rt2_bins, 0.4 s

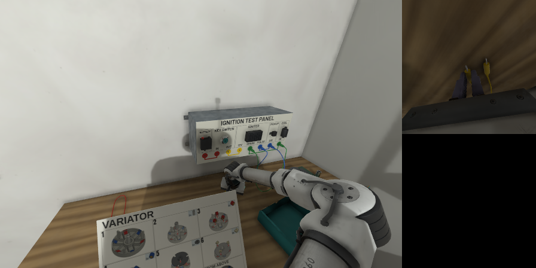R 779 -212 28, 23 -13 -96, 44 90 -2, 12. Base. Camera 262 -6 632, 91 -6 -41, -7 -100 0

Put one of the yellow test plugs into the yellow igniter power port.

0 124 128 148 128 128 128 231 128 128 128
